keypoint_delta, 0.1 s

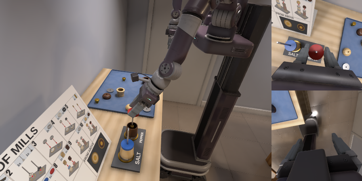R 287 367 1285, 0 100 0, 16 0 99, 94. L 21 429 549, -53 85 4, 7 0 100, 47. Base. Camera 1431, 4 52 85, 100 -8 0

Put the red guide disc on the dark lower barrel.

R499500500501500500501500500 L496517501505503488506502508 B500500500
